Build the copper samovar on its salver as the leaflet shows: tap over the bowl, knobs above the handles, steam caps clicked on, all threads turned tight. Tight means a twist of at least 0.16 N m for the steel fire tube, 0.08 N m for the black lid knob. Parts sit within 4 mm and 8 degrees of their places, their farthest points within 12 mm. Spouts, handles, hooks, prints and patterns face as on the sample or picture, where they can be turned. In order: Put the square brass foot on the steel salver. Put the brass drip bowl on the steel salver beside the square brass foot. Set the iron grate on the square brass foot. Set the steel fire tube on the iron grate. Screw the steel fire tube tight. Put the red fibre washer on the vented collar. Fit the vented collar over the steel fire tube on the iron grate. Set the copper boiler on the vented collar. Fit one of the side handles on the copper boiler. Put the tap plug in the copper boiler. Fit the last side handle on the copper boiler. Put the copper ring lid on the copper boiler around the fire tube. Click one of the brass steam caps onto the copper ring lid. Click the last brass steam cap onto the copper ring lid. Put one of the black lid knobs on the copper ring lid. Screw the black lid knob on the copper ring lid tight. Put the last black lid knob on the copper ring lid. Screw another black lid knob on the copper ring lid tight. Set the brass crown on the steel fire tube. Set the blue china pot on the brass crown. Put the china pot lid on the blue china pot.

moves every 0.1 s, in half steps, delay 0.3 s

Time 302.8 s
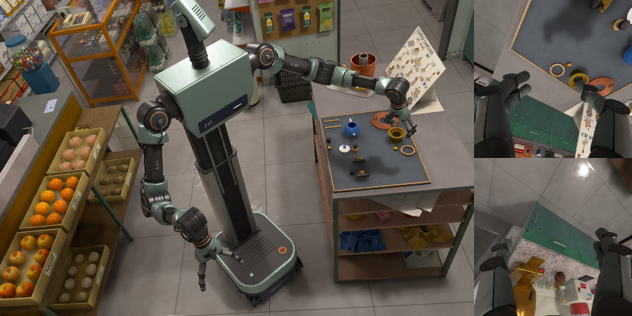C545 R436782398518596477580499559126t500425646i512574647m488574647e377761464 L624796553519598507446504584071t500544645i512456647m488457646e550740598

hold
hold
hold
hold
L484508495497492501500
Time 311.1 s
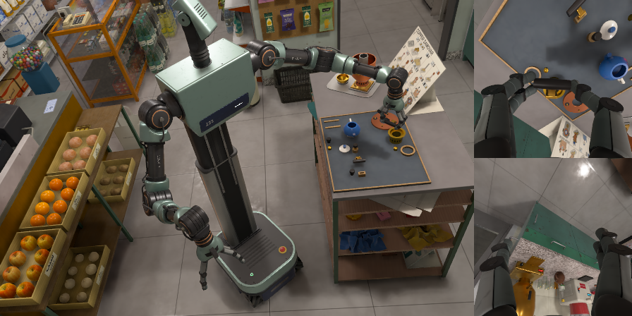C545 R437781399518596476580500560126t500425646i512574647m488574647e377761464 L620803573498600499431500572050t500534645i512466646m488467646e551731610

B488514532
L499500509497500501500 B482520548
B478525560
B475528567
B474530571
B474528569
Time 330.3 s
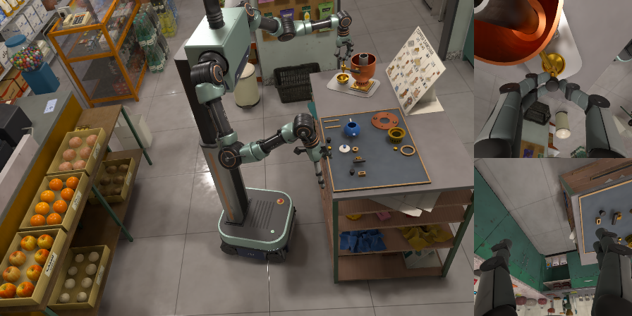C545 R536781496528596492528500596126t500425646i512574647m488574647e448761512 L597809725501600500408501461013t500516645i512487647m488486647e518742710

L497498501502500501500
L498500503505500503500
L499510502
L498520499
L497522498
L496520500
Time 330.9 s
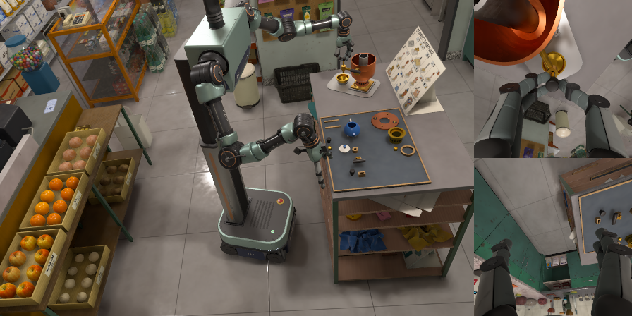C545 R536781496528596492528500596126t500425646i512574647m488574647e448761512 L597809725500600502408501461013t500516645i512487647m488486647e519742709

L497518501
L497514501
L497508498
hold
hold
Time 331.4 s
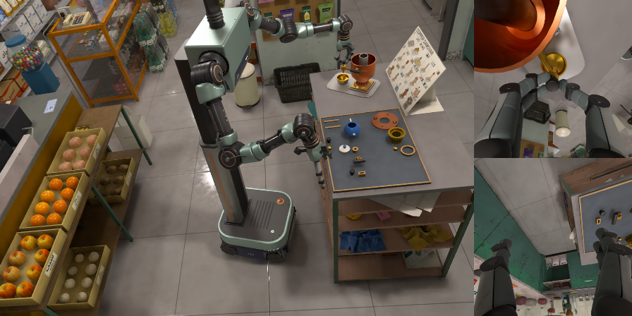C545 R536781496528596492528500596126t500425646i512574647m488574647e448761512 L597815725499600503408500461013t500516645i512487647m488486647e520742706

L497498501
hold
hold
L498496499t500495498i500503499m500505498
L498494499t500498500i500501500m500502500
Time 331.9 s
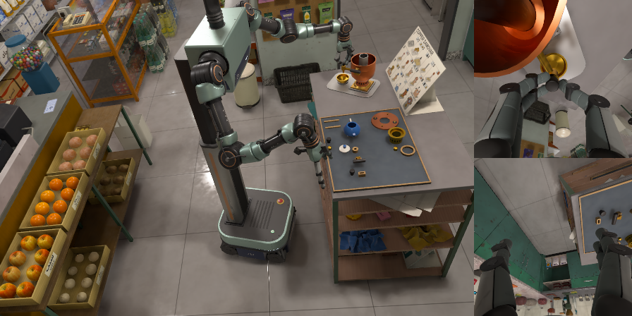C545 R536781496528596492528500596126t500425646i512574647m488574647e448761512 L597816725499600503408501461013t500516645i512487647m488486647e521743705

Lt500501500i500499500m500499500
L496496500t500502500i500498500m500498500
Lt500503500i500496500m500496500
Lt500504500i500495500m500496500
Lt500508500i500490500m500491500
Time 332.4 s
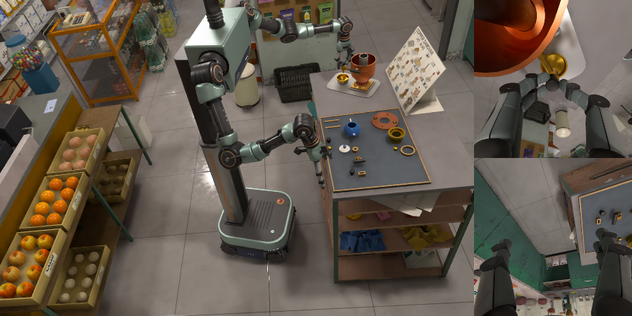C545 R536781496528596492528500596126t500425646i512574647m488574647e448761512 L597816725499600503408501461014t500517646i512487647m488486647e521742705

Lt500505500i500492500
Lm500495500
hold
hold
L498480499t500505500i500495500m500495500
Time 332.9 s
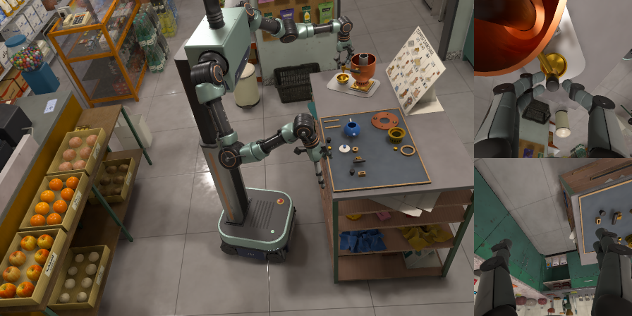C545 R536781496528596492528500596126t500425646i512574647m488574647e448761512 L597816725499600503408501461030t500525646i512478647m488478647e521743706

L497462498t500513500i500487500m500487500
L485448493501496498500t500519500i500481500m500481500
L469450481501494498500m500485499
L449468460499492497500
L434492439498490499500
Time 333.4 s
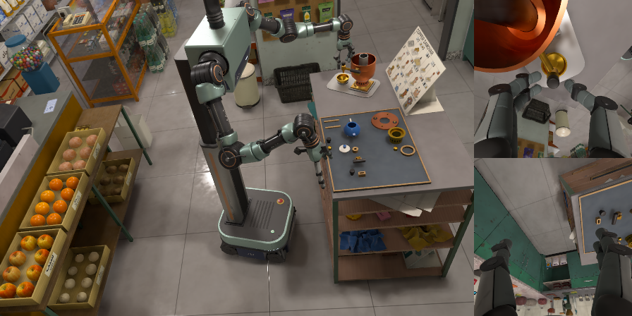C545 R536781496528596492528500596126t500425646i512574647m488574647e448761512 L597814725500600503408501461036t500527646i512474647m488474647e520742707

L431514421498490499500
L438526409498490499500m500499500
L448534405498490499500
L459534414498492499500
L468528434498494499500
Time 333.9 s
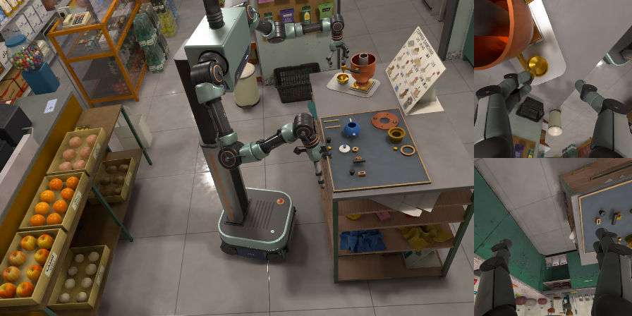C545 R536781496528596492528500596126t500425646i512574647m488574647e448761512 L585807713501600503411503455070t500544646i512457647m488457647e504748716

L479518457
L489508479
hold
hold
hold
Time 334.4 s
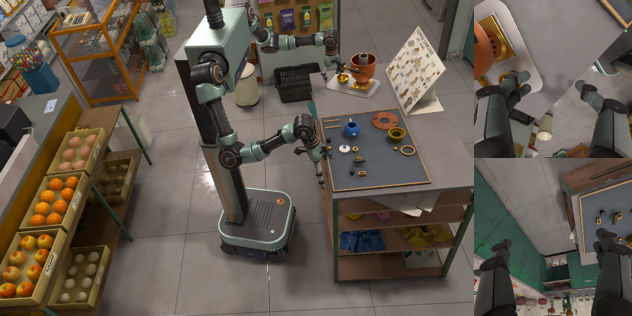C545 R536781496528596492528500596126t500425646i512574647m488574647e449761512 L575815694502600503414503449071t500544646i512457647m488457647e496757709

hold
hold
B500500497
B501498488
B502495476
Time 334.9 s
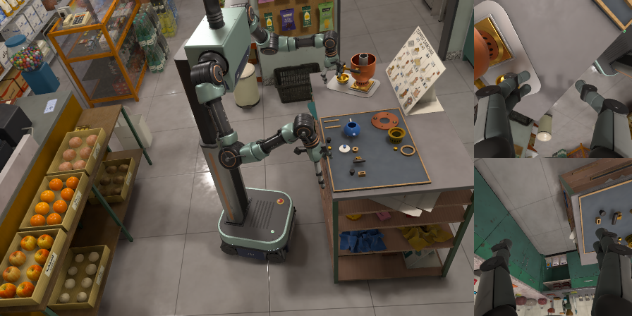C545 R536781496528596492528500596126t500425646i512574647m488574647e449761512 L575816692502600502414503449071t500544646i512457647m488457647e496758708

B503491462
B504488450
B505486440
B506485432
B506484427
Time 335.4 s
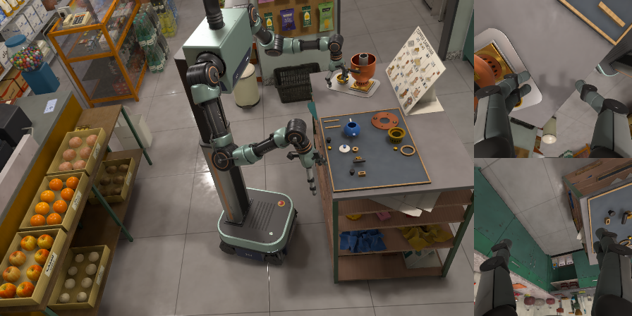C545 R526781486527596489536500593126t500425646i512574647m488574647e442761509 L581816679502600502410503456071t500544646i512457647m488457647e502758702

B506483424
B506482421
B506482422
B506484426
B505485432
